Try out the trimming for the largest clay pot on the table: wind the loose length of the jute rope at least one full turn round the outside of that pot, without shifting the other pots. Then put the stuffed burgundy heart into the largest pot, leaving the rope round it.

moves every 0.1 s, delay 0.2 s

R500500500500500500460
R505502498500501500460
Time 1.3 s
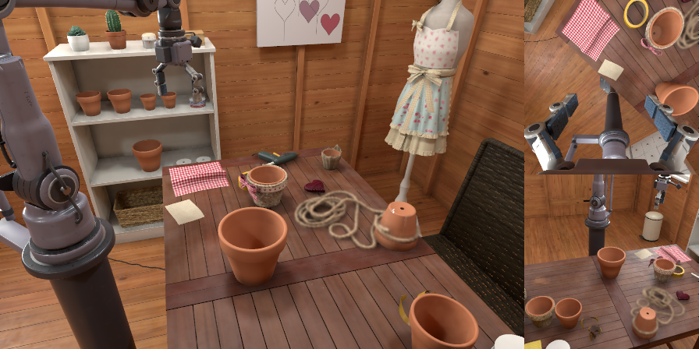C530 R446565474500600500586500448106

R513505494500502500460
R524510490500504500460
R534514486501507499462
R541517483501508499500
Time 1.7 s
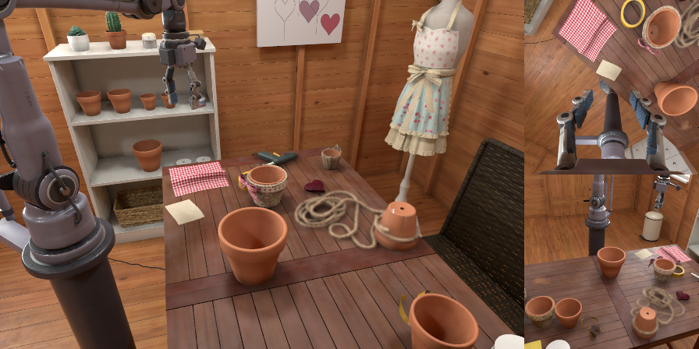C530 R450567472500600500585500447060

R545519480500508499500
R548520479500509498500
R549520479501509498500
R548520480501509499500
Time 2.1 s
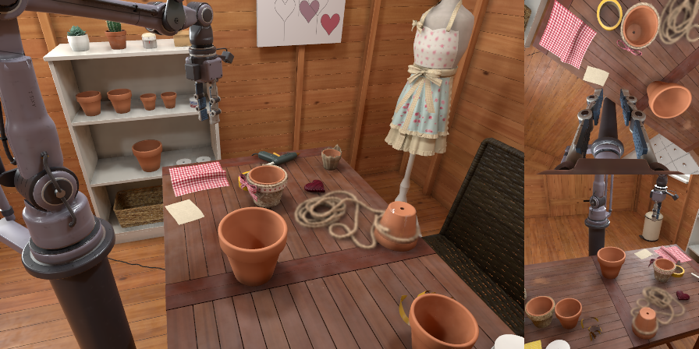C530 R467574464501600501578500437030

R548520480500509499500
R548520480500509498500
R547520480500509498500
R547520480500509498500
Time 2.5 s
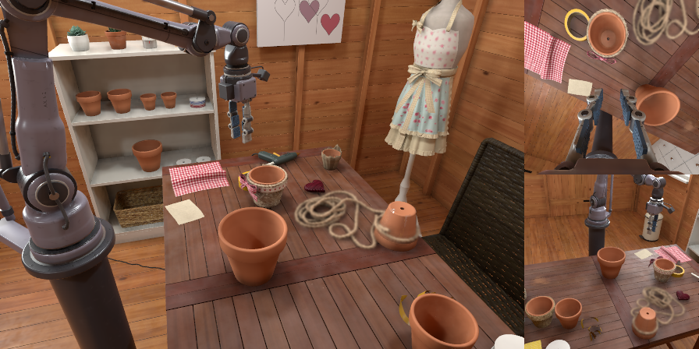C530 R488583456502600502568500427030

R548520479500509499500
R548520479501509499500
R548520480501509498500
R548520480500509498500
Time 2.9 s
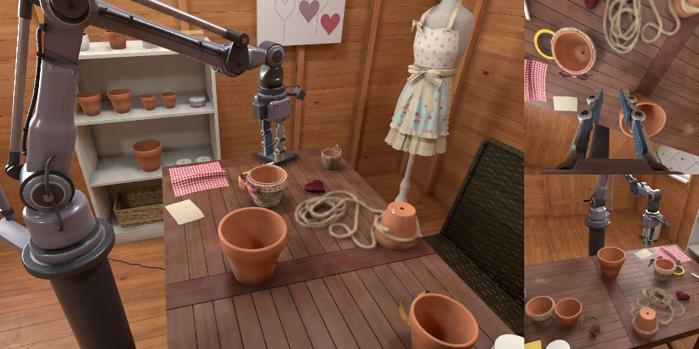C530 R509592447504600502558499418030

R548520479500509498500
R547520479501509499500
R548520480501509499500
R548520480500509498500
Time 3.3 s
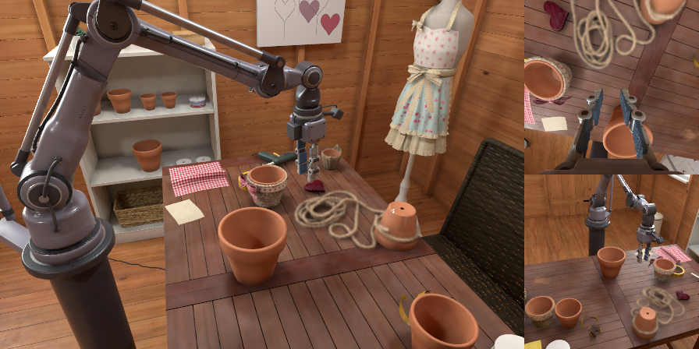C530 R529600438506600502546499411030

R547520480500509498500
R547521480501509499500
R546524480501509499500
R539528483500509498500
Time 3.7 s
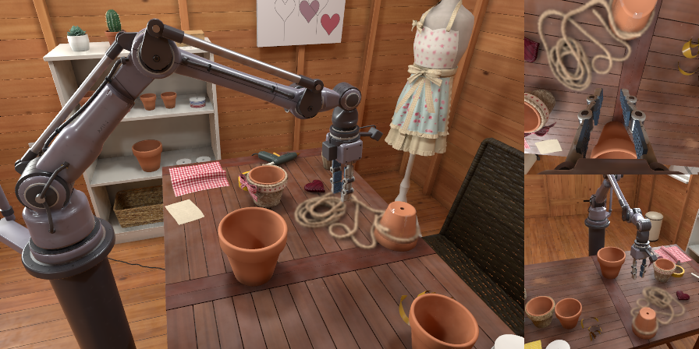C530 R550609429508600502534499406030

R531531487500507498500
R523532490500504499500
R516534493
R510536496
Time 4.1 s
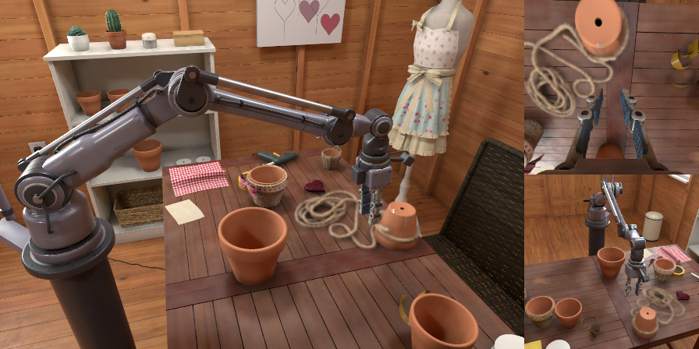C530 R566621422510600502523500403030

R506537497
R504532498
R503525499
R501516500
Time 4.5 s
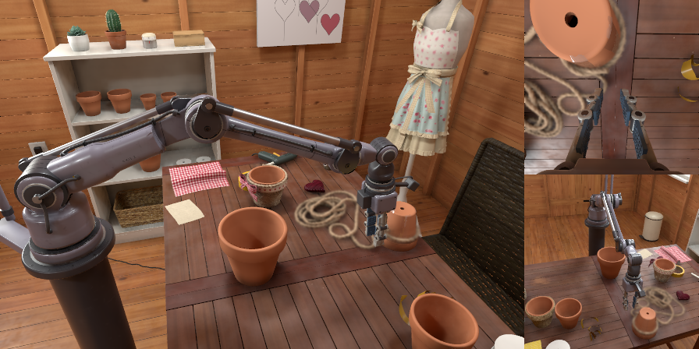C530 R570637420510600502523499403030

hold
hold
hold
hold
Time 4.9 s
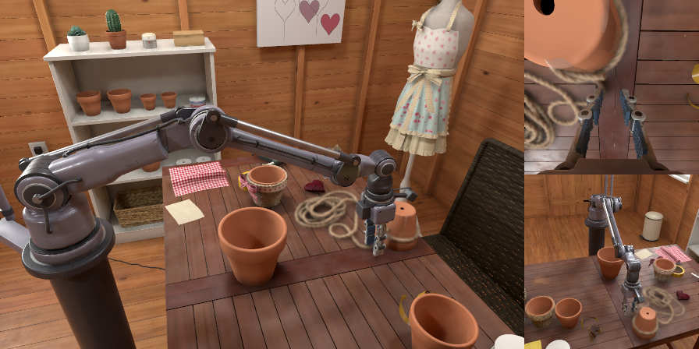C530 R570642420510600502523499403030

hold
R499501502
R498501504
R497501506
R497501505
R498501505
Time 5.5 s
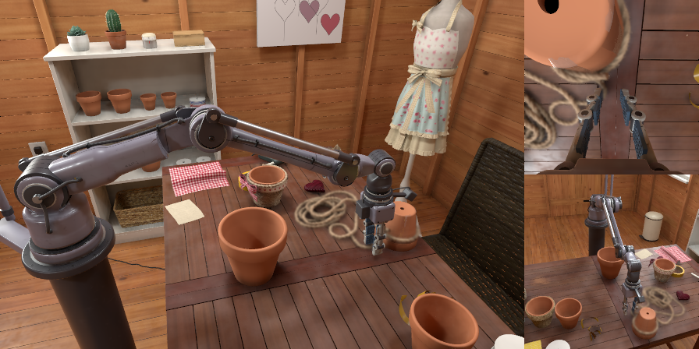C530 R570642421510600502523499403030

R498501505
R498503504
R499505501
R500506500
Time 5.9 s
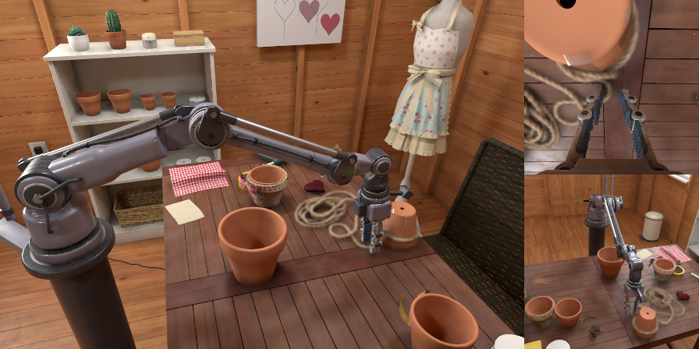C530 R569643423510600502523499403030

R500506500
R500506500
R500505500
R500500500
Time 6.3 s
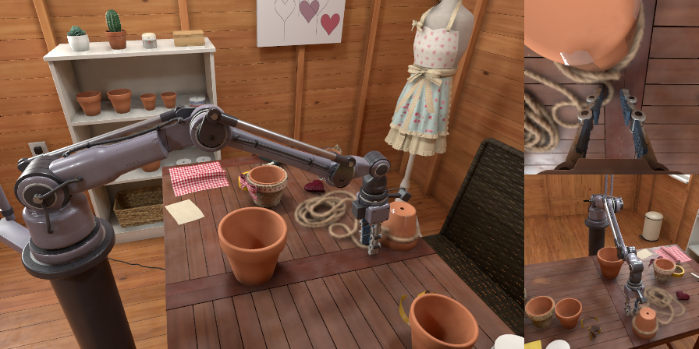C530 R568645424510600502523499403030

hold
hold
hold
hold
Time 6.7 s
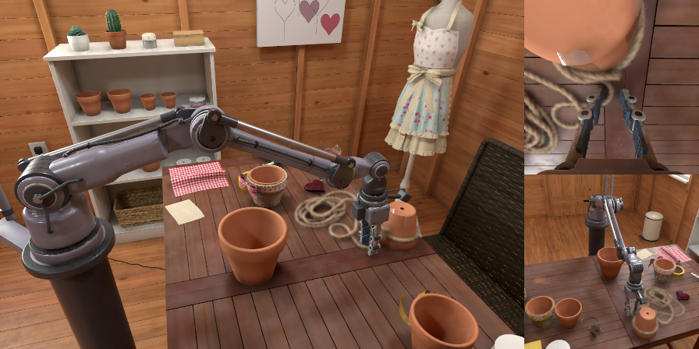C530 R568645424510600502523500403030

hold
R500500500500500500470
hold
hold
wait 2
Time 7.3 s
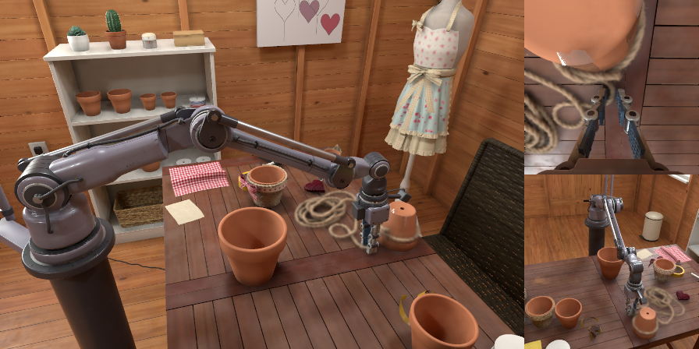C530 R568645424510600502523499403008

hold
R496492499500500501500
R490483498500500503500
R483476497499500505500
R476472498498500507500
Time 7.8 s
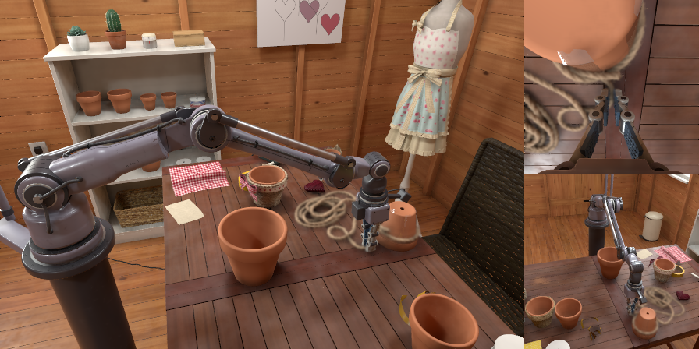C530 R568644424509600502523500403007

R468474502499498506500
R461478506499495503500
R455485510500494501500
R450490512500493501500
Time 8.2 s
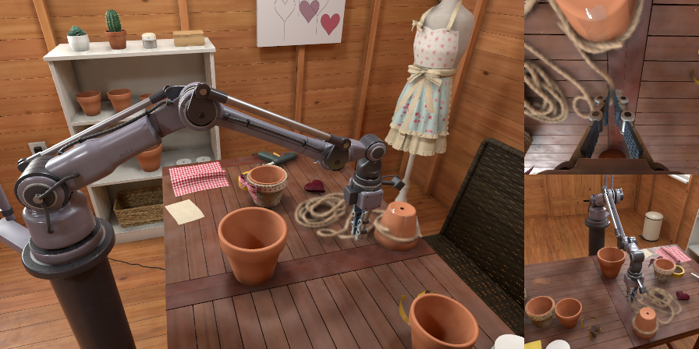C530 R558633423501600500524500403007

R448493514500493501500
R448494514500493501500
R448495515500493501500
R448495515500493501500
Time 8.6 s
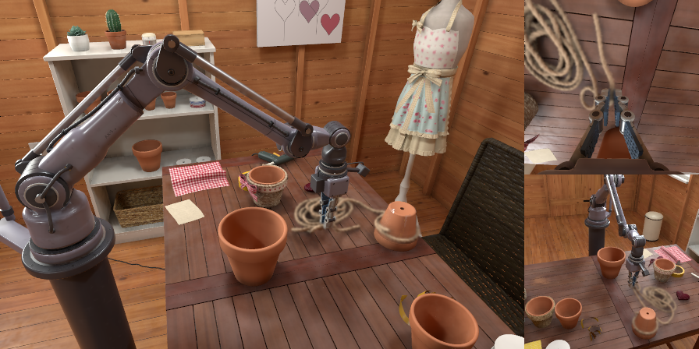C530 R537628428501600500533500406007

R448494515500493501500
R448494514500493501500
R447496512500493501500
R447498508500494500500
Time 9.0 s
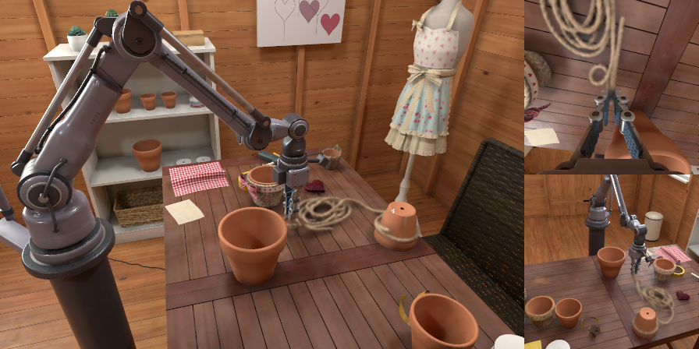C530 R515626434501600500543500410007

R447499502500494500500
R447499495500494501500
R449499486500495501500
R452500478500495501500
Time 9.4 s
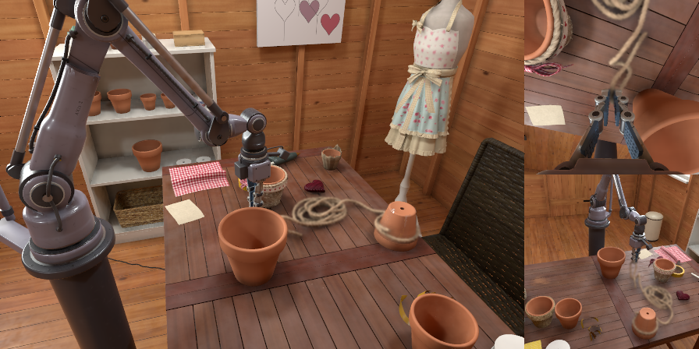C530 R492625438501600500551499414007

R456500469500495501500
R462500462500495501500
R470500456500494501500
R478500452499494500500
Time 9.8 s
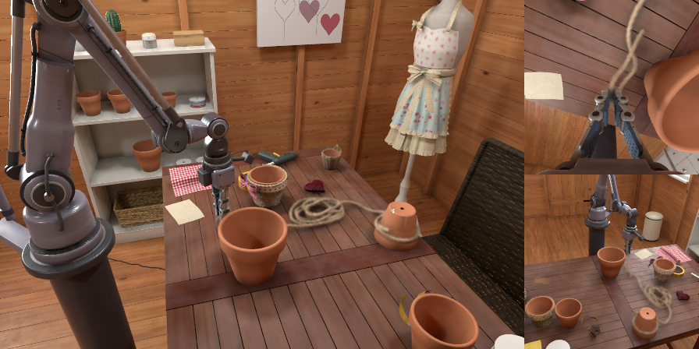C530 R471625429501600500558500418007

R486500448499495500500
R495500446498495500500
R504500445497495500500
R513500446496495500500
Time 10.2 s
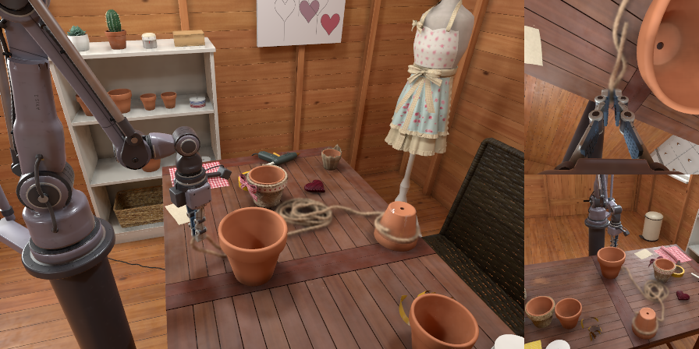C530 R460625409500600501564501424007

R522500449494494501500
R530499453491494501500
R538498458488495501500
R544496464487496501500
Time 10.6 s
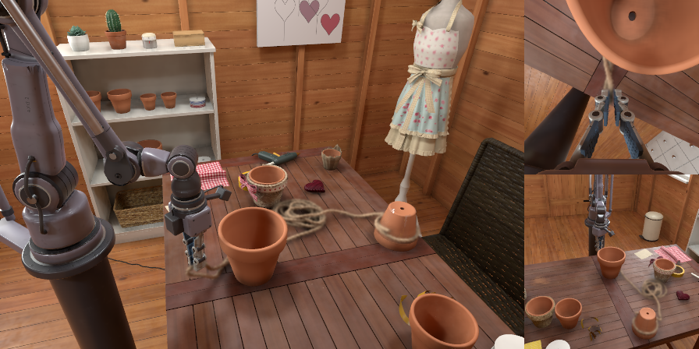C530 R464625387500600497570498429007

R547492470488498501500
R549487474489499501500
R549484476489500500500
R548483477489500500500
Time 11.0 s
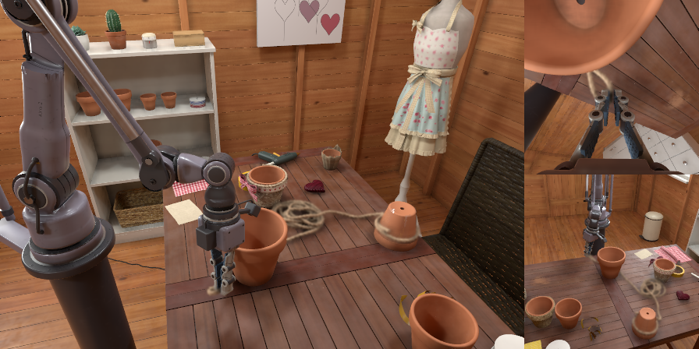C530 R481623371498598481574488434007

R547482477489500500500
R547481477489500500500
R546480478489500500500
R546480478490499500500
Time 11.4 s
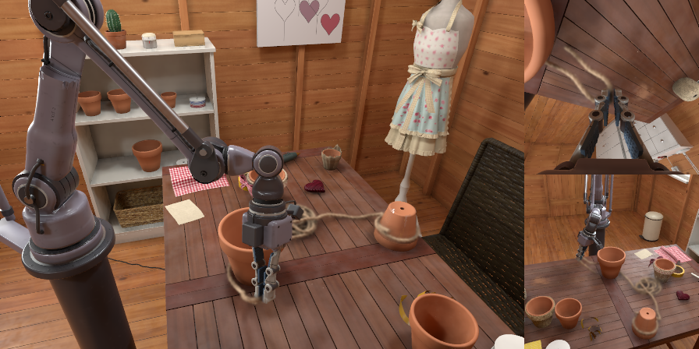C530 R502616361497594466575479437007

R546480478489499500500
R546479477489500500500
R545478478488500500500
R544479478488500500500
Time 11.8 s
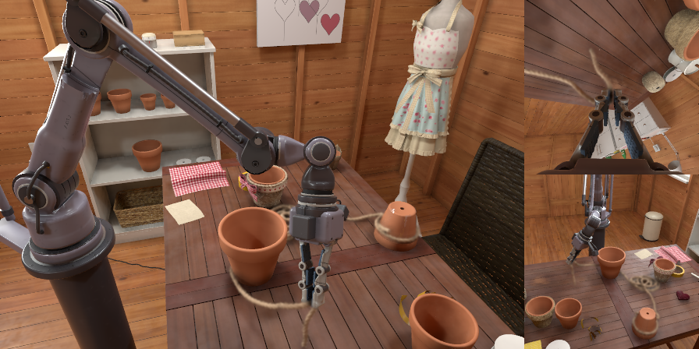C530 R522607351496588452575471441007

R542480480489499500500
R538482481490499500500
R529486485492500500500
R518491491494500500500
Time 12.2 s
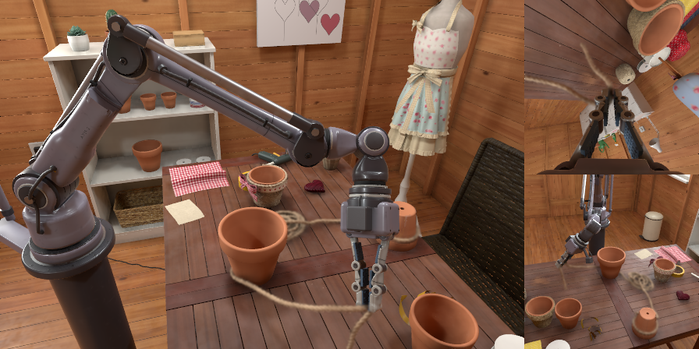C530 R541598342495579438575462446007

R509495496
hold
hold
R500501500
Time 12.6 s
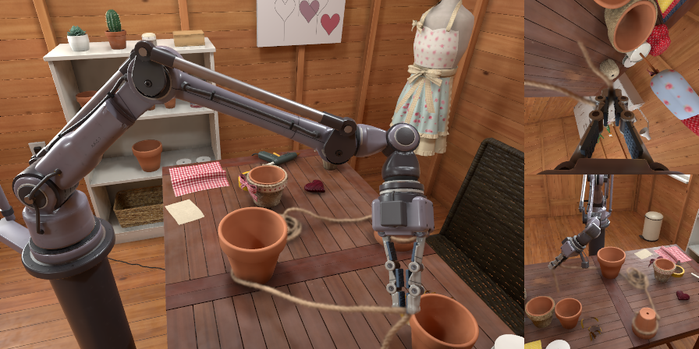C530 R550593337495573432575458449007

hold
hold
hold
hold
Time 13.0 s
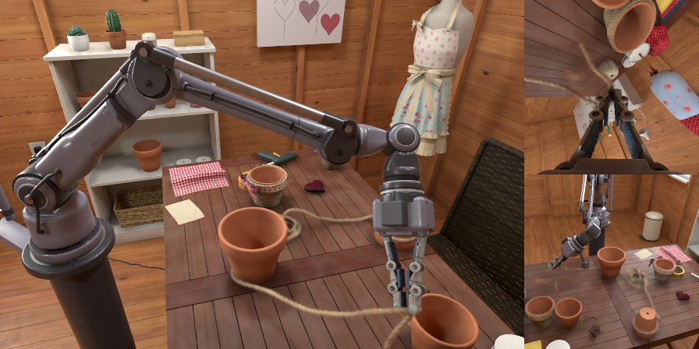C530 R550593337495573432575458450007

hold
hold
hold
hold
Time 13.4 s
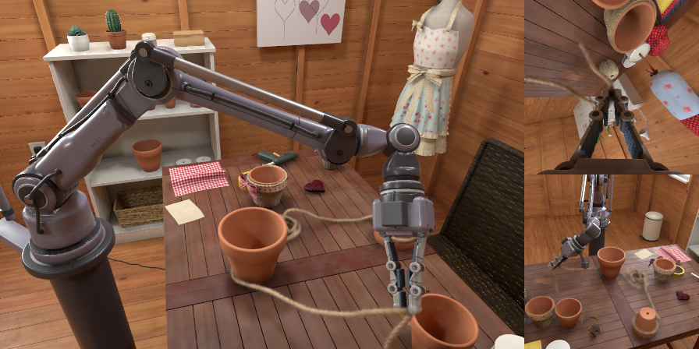C530 R550593337495573432575458450007

hold
hold
hold
hold
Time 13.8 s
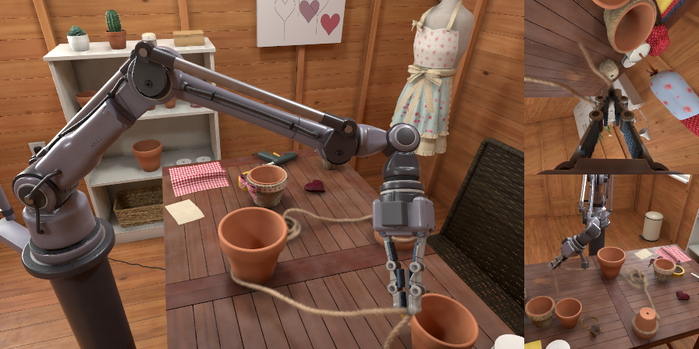C530 R550593337495573432575458450007

hold
hold
hold
R505495499
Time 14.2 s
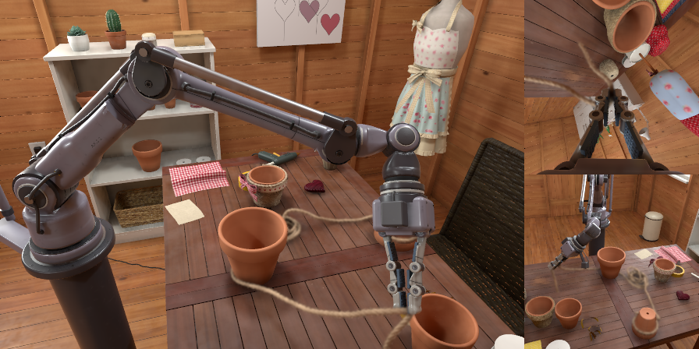C530 R550593337495573432575458450007

R512489497499500500500
R518483496498500500500
R523479495
R522480496498499500500
R518484496
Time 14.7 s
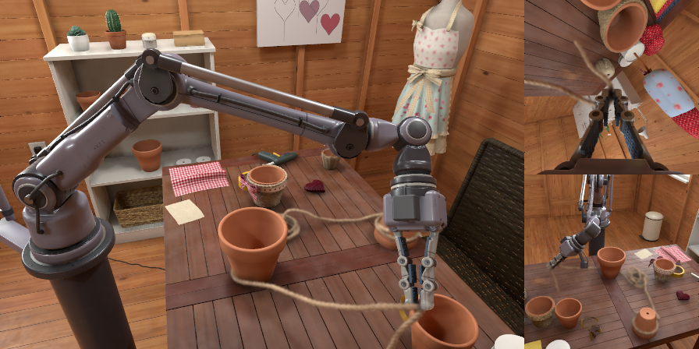C530 R554589336495572431575458450007

R510491498498500500500
R503497499
hold
hold
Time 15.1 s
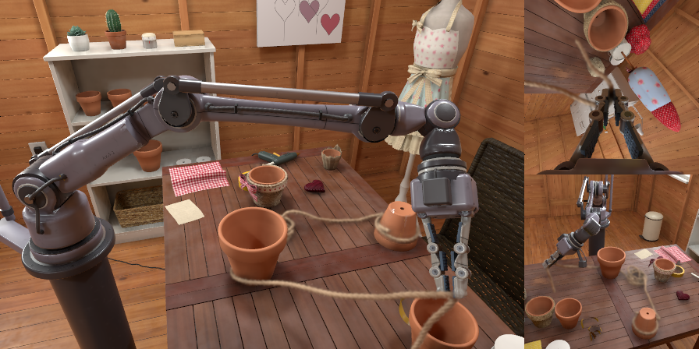C530 R562582335495571430576457451007

hold
hold
hold
hold
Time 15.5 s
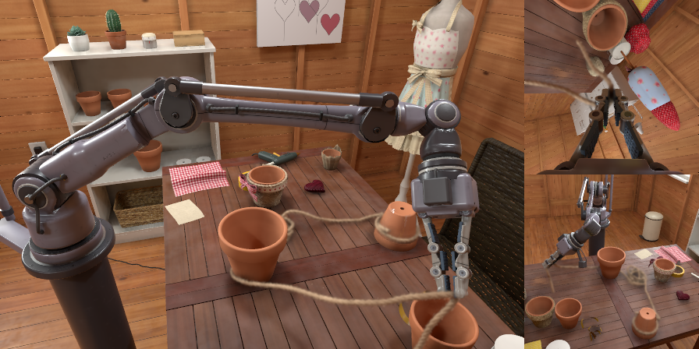C530 R562582335495570429576456451007

hold
hold
hold
hold
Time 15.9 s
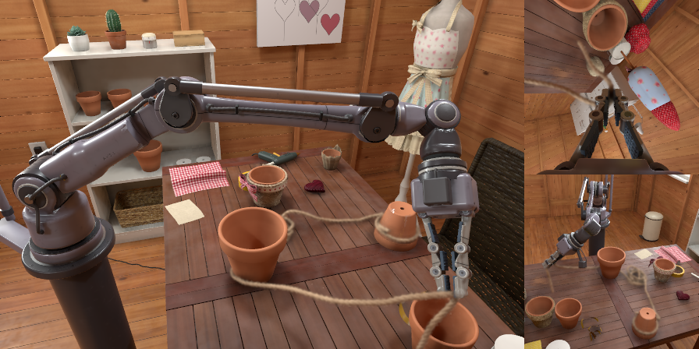C530 R562582335495571429576456451007

hold
hold
R496505510503500500500
R491511522507500499500
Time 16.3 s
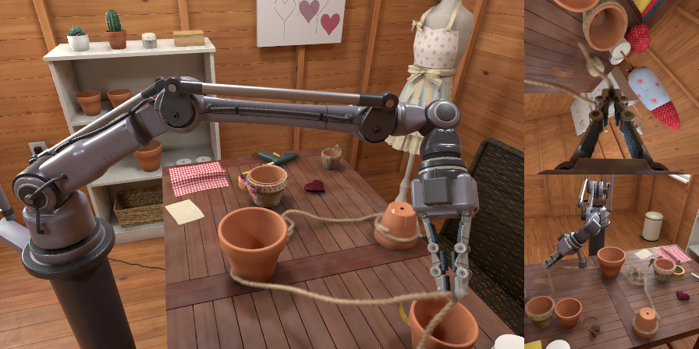C530 R562582335495571429576456451007

R486516533510499499500
R482520540513500499500
R480522545515500500500
R480523547515500500500
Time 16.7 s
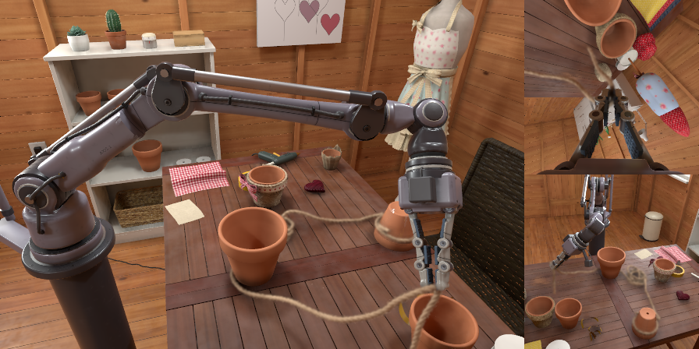C530 R558587343496576435575460448007

R479523546515500499500
R479523547514500499500
R479523547514500500500
R480523547514501500500
